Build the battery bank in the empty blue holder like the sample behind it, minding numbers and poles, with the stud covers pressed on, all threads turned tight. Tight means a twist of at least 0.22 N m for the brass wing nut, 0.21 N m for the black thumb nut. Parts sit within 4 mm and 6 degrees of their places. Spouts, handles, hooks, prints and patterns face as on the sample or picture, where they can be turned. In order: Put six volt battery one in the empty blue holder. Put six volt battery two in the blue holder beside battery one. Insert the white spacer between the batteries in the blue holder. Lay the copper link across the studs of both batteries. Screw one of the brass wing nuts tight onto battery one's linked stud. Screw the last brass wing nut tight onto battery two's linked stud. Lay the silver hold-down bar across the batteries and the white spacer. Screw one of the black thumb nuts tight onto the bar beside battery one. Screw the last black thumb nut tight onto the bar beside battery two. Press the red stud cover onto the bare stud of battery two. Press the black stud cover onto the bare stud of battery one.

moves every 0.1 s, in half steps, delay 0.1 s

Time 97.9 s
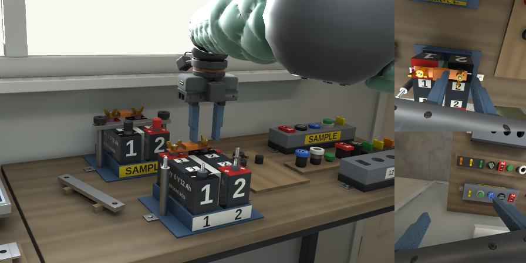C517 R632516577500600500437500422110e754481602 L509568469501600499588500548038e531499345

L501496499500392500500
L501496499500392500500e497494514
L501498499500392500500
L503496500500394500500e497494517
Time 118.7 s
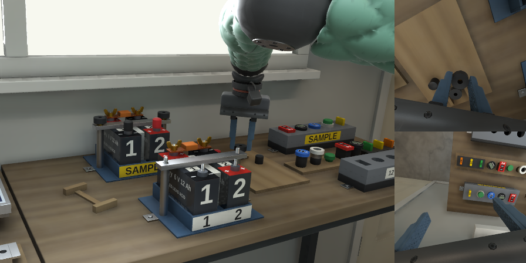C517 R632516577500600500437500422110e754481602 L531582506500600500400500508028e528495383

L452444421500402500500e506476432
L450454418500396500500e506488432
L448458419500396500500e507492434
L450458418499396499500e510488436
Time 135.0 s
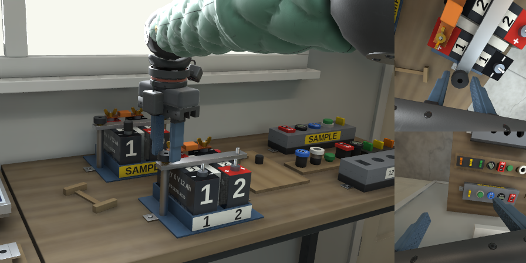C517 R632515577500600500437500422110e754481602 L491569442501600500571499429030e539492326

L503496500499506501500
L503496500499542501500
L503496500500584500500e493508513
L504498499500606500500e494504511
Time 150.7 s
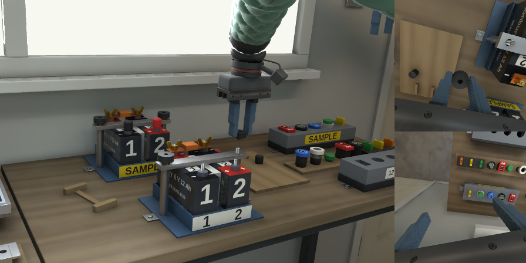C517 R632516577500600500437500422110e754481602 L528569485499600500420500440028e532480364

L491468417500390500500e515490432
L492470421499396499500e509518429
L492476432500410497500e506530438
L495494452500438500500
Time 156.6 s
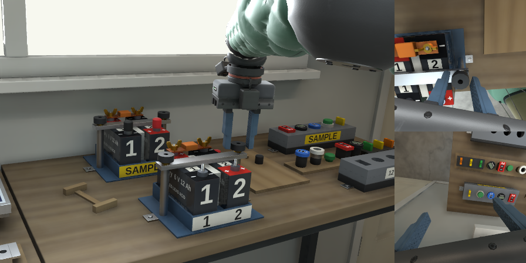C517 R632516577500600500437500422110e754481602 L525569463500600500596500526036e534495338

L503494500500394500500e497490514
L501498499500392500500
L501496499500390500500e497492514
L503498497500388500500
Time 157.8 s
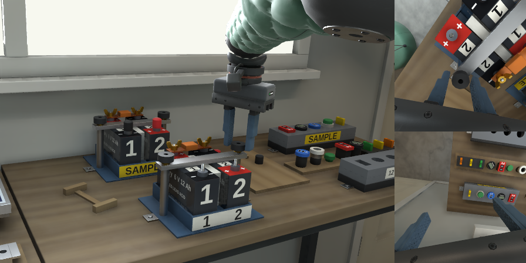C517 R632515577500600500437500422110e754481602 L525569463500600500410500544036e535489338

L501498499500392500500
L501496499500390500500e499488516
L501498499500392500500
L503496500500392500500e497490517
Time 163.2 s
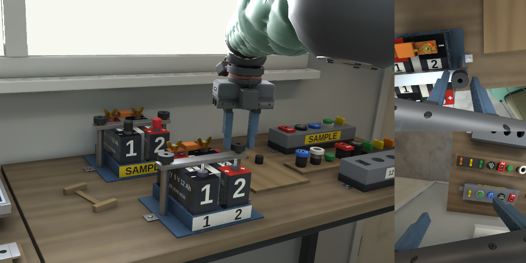C517 R632516577500600500437500422110e754481602 L526569463500600500598500521037e534495338

L500498500500412500500
L501496499500392500500e497494514
L503496497499390501500
L501496499499392501500e497490514
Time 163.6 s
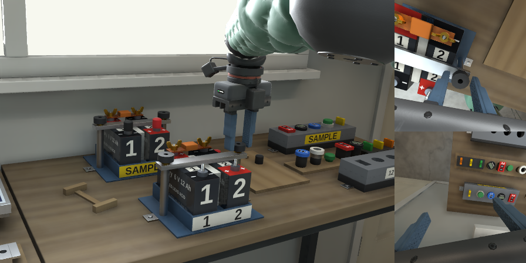C517 R632516577500600500437500422110e754481602 L525569463500600500572500569037e534493338

L501498499500392500500
L503496500500392500500e497494514
L501498499500390500500
L501498499500390500500e497492514
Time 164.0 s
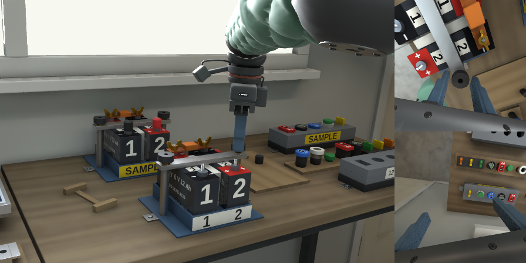C517 R632516577500600500437500422110e754481602 L525569463500600500500500600037e535492338

L501498499500390500500
L503496500500390500500e497492514
L501498499500392500500
L501496499499392501500e497492514
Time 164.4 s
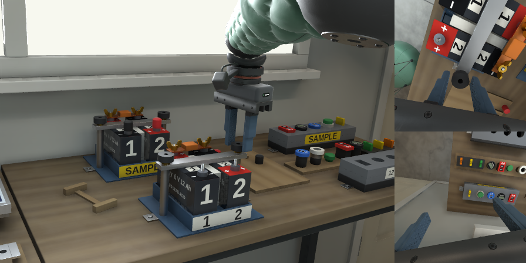C517 R632516577500600500437500422110e754481602 L525569463501600500427500568037e535490338

L501496499500392500500
L503496500500390500500e497492517
L501498499500392500500e499486516
L501496499500390500500
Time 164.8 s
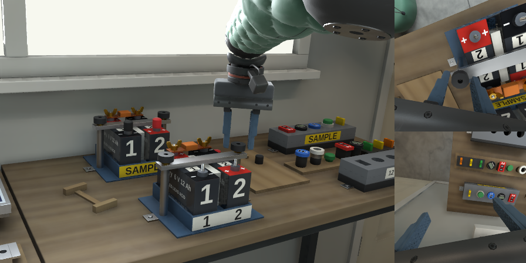C517 R632516577500600500437500422110e754481602 L525569463500600500400500494037e535488339

L501496499500390500500e497492514
L501498499500392500500
L501498499500390500500e499488516
L503498497500388500500
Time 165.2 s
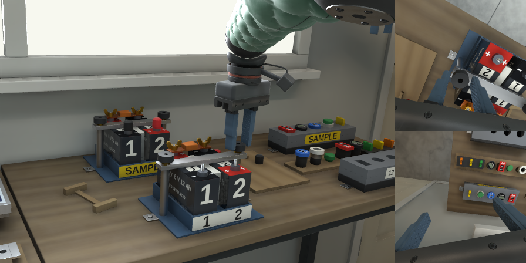C517 R632515577500600500437500422110e754481602 L525569463500600500435500424037e536486339

L503494500500392500500e499490516
L501498499500390500500
L501498499501390501500e499488516
L501498499501388501500
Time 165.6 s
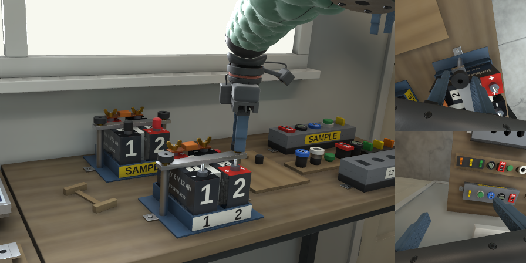C517 R632516577500600500437500422110e754481602 L525569463500600500511500401037e536484340

L501496499500392500500e498486518
L501498499500424500500
L503496500500468500500
hold
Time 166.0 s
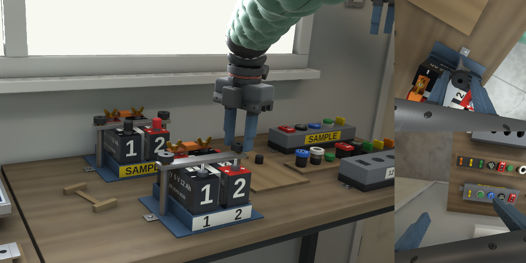C517 R632516577500600500437500422110e754481602 L525569463500600500575500434037e537481341

L501496499
L501496499500500500463
hold
L501498499e493516507
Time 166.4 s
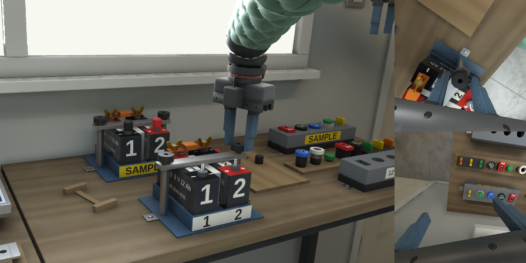C517 R632516577500600500437500422110e754481602 L525569463500600500577500436029e537481341

Le491520508
L500498497500502500500
L501498499500528500500e491522506
L501498499500562500500
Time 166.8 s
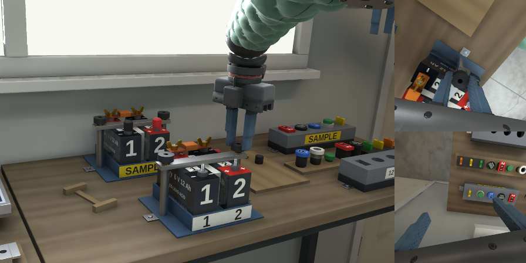C517 R632515577500600500437500422110e754481602 L525569463500600500577500436028e536483340

L501498499500584500500e493516510
L501498499500598500500
L501498499500604500500e494512508
L501498499500608500500
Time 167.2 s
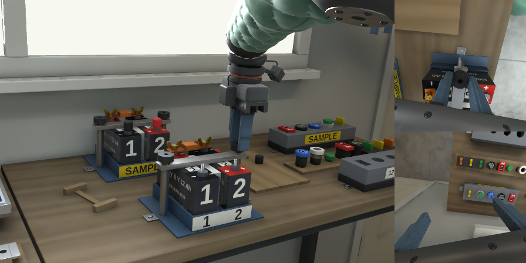C517 R632515577500600500437500422110e754481602 L525569463500600500530500404028e535487339

L501498499500610500500e494510511
L501498499500608500500
L501498499500610500500e494510511
L501498499500610500500
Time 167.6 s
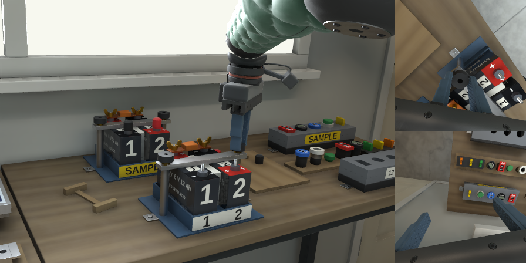C517 R632515577500600500437500422110e754481602 L525569463500600500452500413028e535489339

L501498499500612500500e494510511
L501498499500608500500
L501498499500608500500e494510511
L501498499500610500500
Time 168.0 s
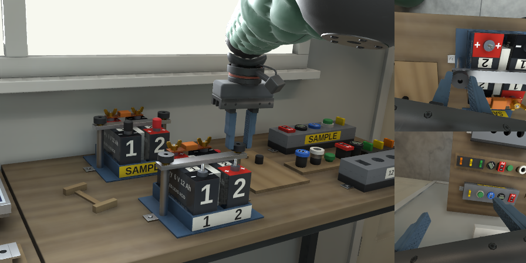C517 R632515577500600500437500422110e754481602 L525569463500600500403500475028e535491338

L501498499500612500500e496504513
L501498499500610500500
L501498499500610500500
L501498499500610500500e494510511
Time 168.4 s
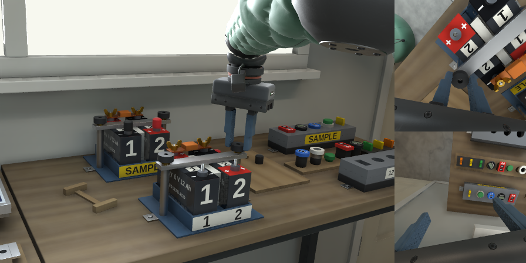C517 R632516577500600500437500422110e754481602 L525569463500600500416500554028e535492338

L501498499500608500500
L501498499500608500500e496504513
L501498499500608500500
L503498497500610500500e496506510
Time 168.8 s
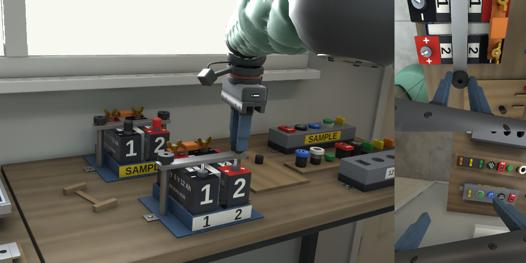C517 R632516577500600500437500422110e754481602 L525569463500600500481500598028e534494338

L503498497500610500500
L503498497500612500500e494510511
L503498497500612500500
L503498497500612500500e496504513
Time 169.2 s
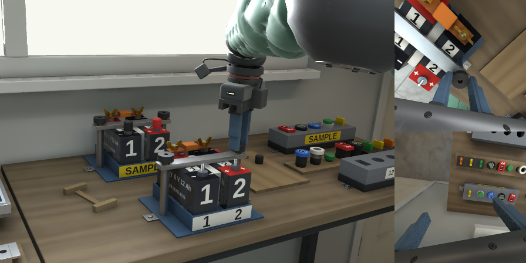C517 R632516577500600500437500422110e754481602 L525569463500600500558500581028e534496337

L503498497500606500500
L503498497500572500500
hold
hold
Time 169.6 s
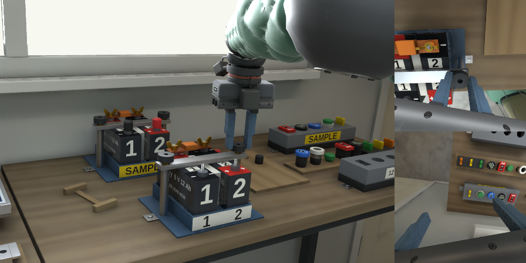C517 R632516577500600500437500422110e754481602 L525569463500600500597500523028e534497337

hold
L501498499500500500500
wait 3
L501498499500500500510
L501498499500500500509
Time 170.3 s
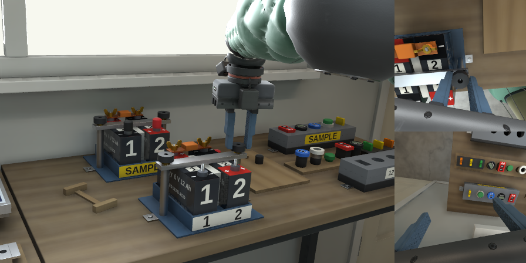C517 R632516577500600500437500422110e754481602 L525569463500600500598500520028e534497337

hold
L501496499
L501496499500490500500
L503496497500450500500
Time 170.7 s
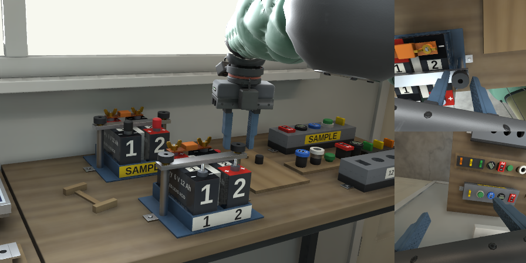C517 R632516577500600500437500422110e754481602 L525569463500600500598500521037e534497337

L503498497500410500500e497496511
L501498499500392500500
L501496499499392501500e496496516
L501496499499392501500e496496516
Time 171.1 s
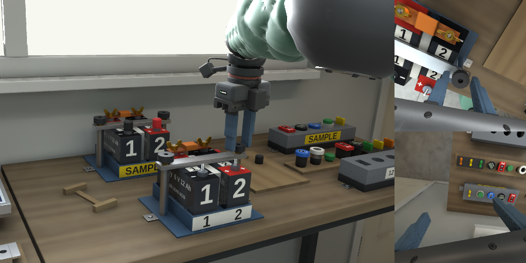C517 R632515577500600500437500422110e754481602 L525569463500600500565500576037e534496337

L503496500500392500500e497492514
L501498499500390500500
L501498499500388500500e497494511
L501498499500388500500
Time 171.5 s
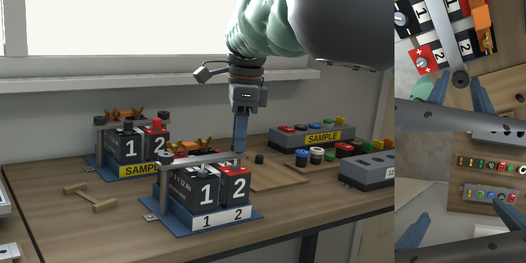C517 R632516577500600500437500422110e754481602 L525569463500600500491500600037e534495338

L501496499501388501500e497496514
L501498499500390500500
L503496500500392500500e497492514
L501496499500392500500
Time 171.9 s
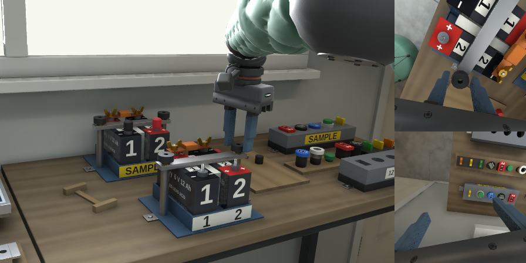C517 R632516577500600500437500422110e754481602 L525569463500600500421500561037e534494338

L501496499500390500500e497492514
L503498497500390500500
L501496499500390500500e497492514
L501498499500392500500
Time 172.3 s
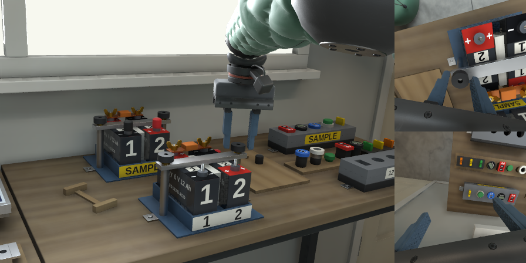C517 R632515577500600500437500422110e754481602 L525569463500600500401500484037e535492338

L503498500500388500500e497492514
L503498500500392500500
L501496499500392500500e499488513
L501498499500390500500
